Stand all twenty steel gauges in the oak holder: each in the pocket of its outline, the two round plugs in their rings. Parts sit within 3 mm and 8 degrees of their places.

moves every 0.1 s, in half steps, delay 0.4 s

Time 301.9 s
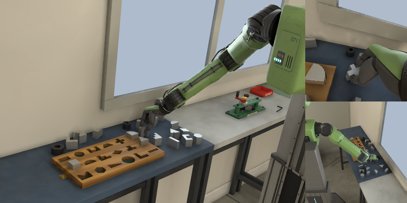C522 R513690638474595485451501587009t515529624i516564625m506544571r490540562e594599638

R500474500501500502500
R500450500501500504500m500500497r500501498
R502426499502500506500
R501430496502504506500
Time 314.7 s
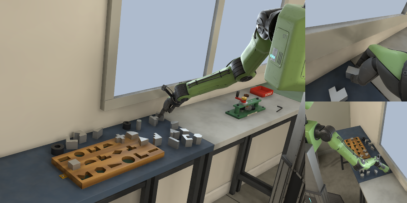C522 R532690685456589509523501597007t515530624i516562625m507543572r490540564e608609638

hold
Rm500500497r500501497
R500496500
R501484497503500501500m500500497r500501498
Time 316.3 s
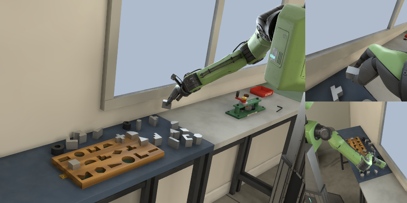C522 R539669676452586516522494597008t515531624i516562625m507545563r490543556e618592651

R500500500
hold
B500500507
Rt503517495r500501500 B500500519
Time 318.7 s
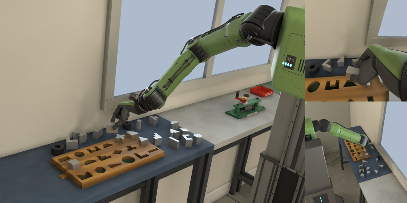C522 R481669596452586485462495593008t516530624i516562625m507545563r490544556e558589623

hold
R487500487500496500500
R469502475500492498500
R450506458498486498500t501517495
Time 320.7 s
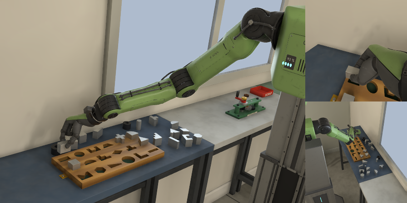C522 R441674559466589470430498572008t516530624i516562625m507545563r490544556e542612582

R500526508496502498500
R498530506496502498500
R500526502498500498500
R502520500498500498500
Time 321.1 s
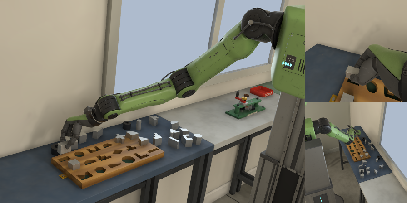C522 R442676560466589470431499572008t516530624i516562625m507545563r490544556e542613582

R500516500
R500514500498500498500
R500508500
hold
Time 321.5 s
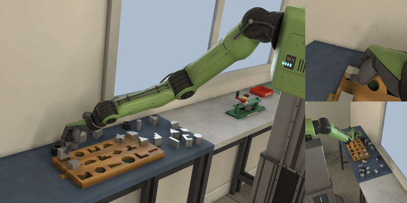C522 R441683561468589468432502573008t516531624i516562625m507545563r490544556e541613577

hold
hold
R502504500
R502510500
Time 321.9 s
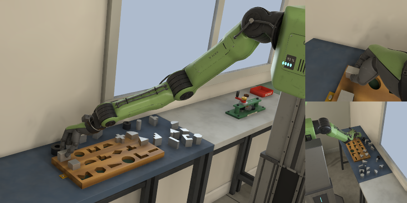C522 R441685561469589467432503573008t516531624i516562625m507545563r490544556e540613575

R502510500
R500508500
R500502498498500500500
hold
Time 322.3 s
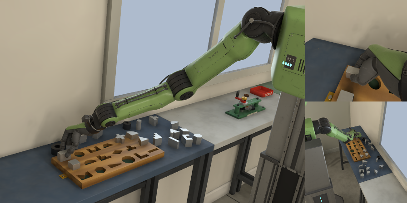C522 R441686561469589467432503573008t516531624i516562625m507545563r490544556e539613574

R502498500
hold
R500500500t501513496i501487496
Rt500505499i500496499
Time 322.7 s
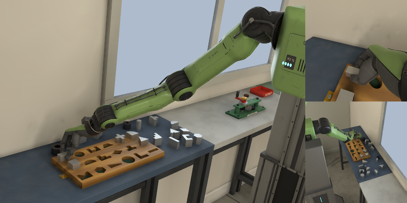C522 R441687561469589466432504573008t516531624i516562625m507545563r490544556e539613573

Rt500499500i500501500
Rt500498500i501502500
Rt501497500i501503500
Rt500496500i500504500
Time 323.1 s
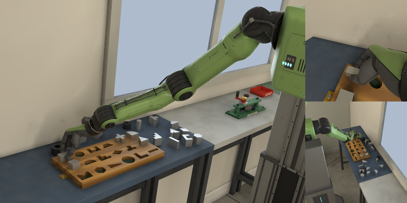C522 R441687561469589466432504573008t516530624i515562625m507545563r490544556e539613573

Rt500495500i499505500m500499505r500498504
Ri499504500m500498507r500497506
Rm500498508r500498507
Rm499500506r500499506
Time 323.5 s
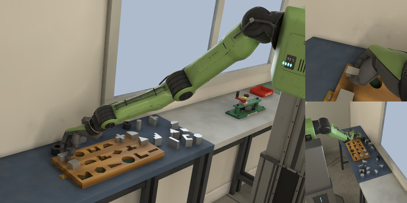C522 R441687561469589466432504573013t516527624i516566625m507545563r490544556e539613573

Ri500501500m499501504
Rm500500502r500499503
Rm500501502
Rr500500501
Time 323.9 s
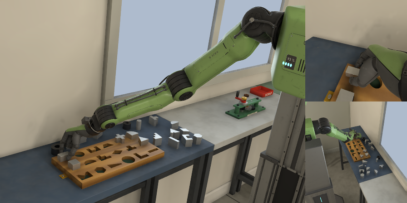C522 R441687561469589466432504573018t516523624i515570625m507542571r490541563e539613573

R500496500
R502484498502500500500
R504472500502500502500t499500500
R512464509504494508500
R521464521505488512500
R536478536505478514500
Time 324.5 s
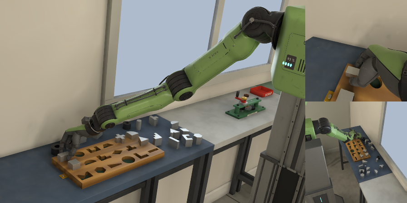C522 R441687561469589467432504573019t516523624i515571625m506544574r490540566e539613574

R550494544505468514500
R558502551505464512500
R558502551504462508500
R558504551502462506500
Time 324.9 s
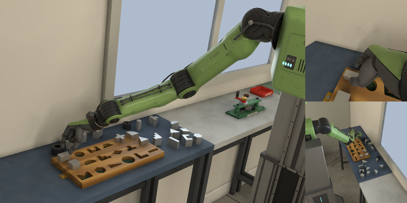C522 R444679564465588468428497569019t515523624i515571625m506544574r490540566e546613588

R558502551502462502500
R558500551502462500500
R560500551502462496500
R562500553502462494500
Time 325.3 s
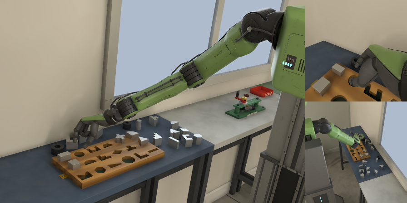C522 R454679573467587463414489550019t515523624i515571625m506544574r490540566e553608603

R562500553502462494500
R564500553504460492500
R568500551504462492500
R574502551504462492500
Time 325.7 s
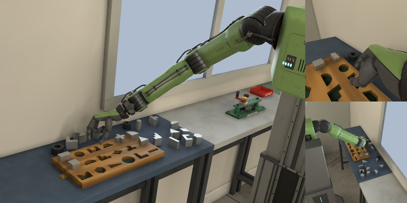C522 R469680585481588456403489521019t515523624i515571625m506544574r490540566e557595619

R580502554502462492500
R587500558502462492500
R589498558504462494500
R592496556504464494500
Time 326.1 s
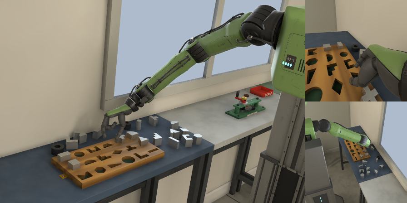C522 R481680595496589455400493496019t515523624i515571625m506544574r490540566e558588624

R592492554502466494500
R590488554502468496500
R582488550502470496500
R564488537502476496500
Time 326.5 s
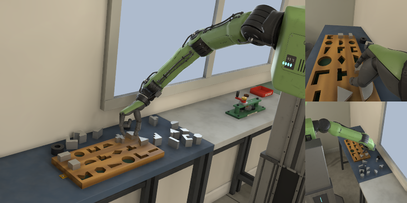C522 R502681609514590460406499465019t515523624i515571625m506544574r490540566e561582629

R543490524502484498500
R522494511500492498500
hold
hold
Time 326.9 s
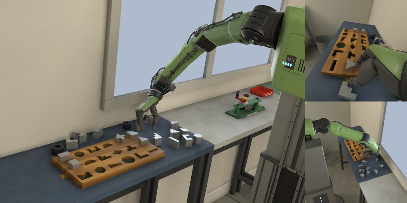C522 R521679620525591466416502445019t515523624i515571625m506544574r490540566e565578632

hold
hold
hold
R500506500e500506500
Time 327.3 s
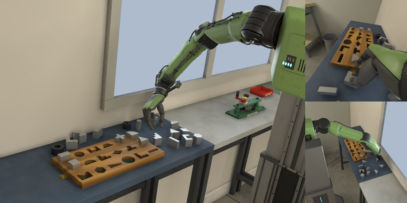C522 R525678622527590467419503441019t515523624i515571625m506544574r490540566e565577632

R500514500e500514500
R500514500e500516500
hold
hold
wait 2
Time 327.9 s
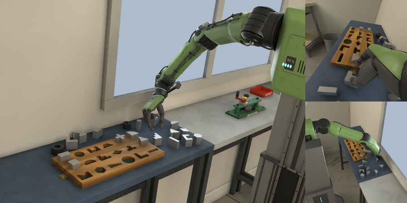C522 R525680622527590467419503441019t515523624i515571625m506544574r490540566e565579632

R504508494500502500500t500498500i499502500
R506516490502504500500t500494500i499506500
R511524486504504502500
R511528482508502506500i500504500
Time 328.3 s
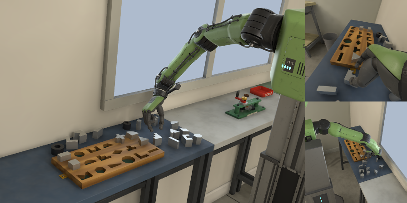C522 R525680622527590467419503441019t515523624i515571625m506544574r490540566e565579632

R509530486510500510500
R504528494509500512500
R502522498508500510500
R502516500504500506500
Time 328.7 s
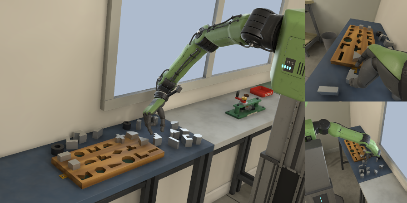C522 R526684620526591469418503443027t515518624i515576625m506544574r490540566e567581633

hold
R500502500
R500500498500500500500
hold
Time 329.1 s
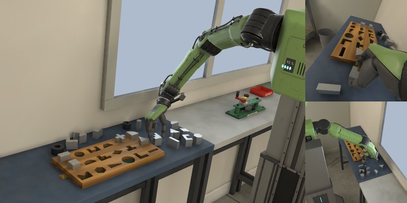C522 R527689619519595474418501443028t515517624i515577625m506544574r490540566e570584632

R500500500
hold
Rt500506500i500495500
hold
Ri500495500
Rt500504500i500495500
Rt500499500i500495500
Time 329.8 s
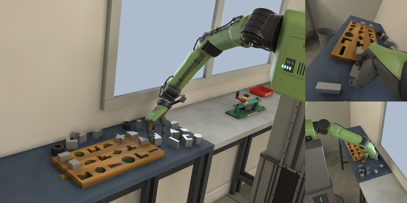C522 R527690619518595474418500443028t515517624i515577625m506544574r490540566e571584632

Rt500501500i500497500
Rt501509498i501491498m500500498r500500498
Rt502518496i502486496m500500497r500500497
Rt502519495i502483495m500500497
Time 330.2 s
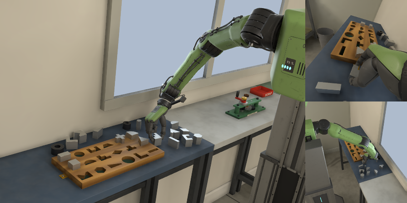C522 R527690619518595474418500443020t515523624i515572626m506544574r490540566e571584632

Rt502520495i502482495m500500497r500500497
Rm500500497r500500497
Rm500500497
Rm500500497r500500497
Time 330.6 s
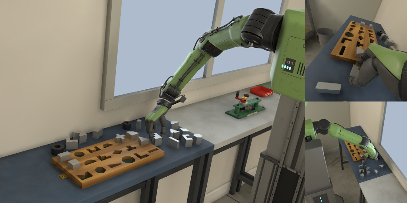C522 R527690619518595474418500443018t515524624i515569625m506544571r490540563e571584632

hold
R500492500498498498500m500500497r500501497
R498478500494496492500
R496456502489494485500t502519495m500500497r500501498
R494436504483492481500
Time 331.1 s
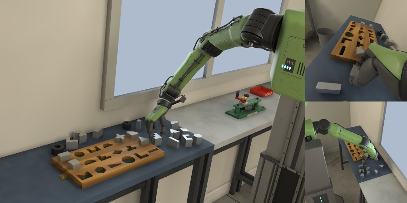C522 R527690619518595474418500443018t515524624i515569625m506544567r490540559e571584632

R482432501481496479500
R461442486485504481500m500501499r500501499
R437464469493514484500
R418486452502524490500
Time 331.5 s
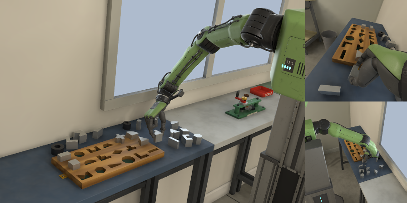C522 R527682619528591468420503440018t514524624i515569625m506544564r490542557e566579633

R409500442508530492500
R407504438512534497500
R413504440514536499500
R421502440514536503500
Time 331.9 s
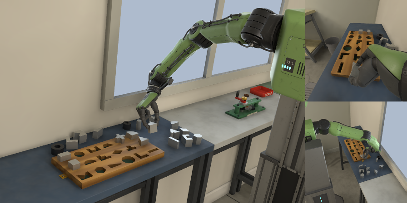C522 R517674615535585460417508444018t514524624i515569625m506545563r490542556e559576631

R433502443514536505500
R442502447512538507500
R452500452510538508500
R462500454508536510500
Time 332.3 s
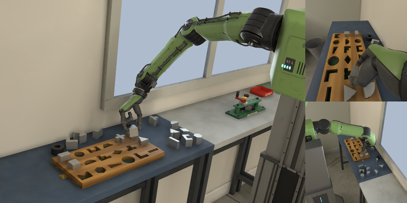C522 R496674601526588460405514471018t514524624i515569625m506545563r490542556e550572627

R472498459505536512500
R480498461505538514500
R486498463505538514500
R490498465505536514500
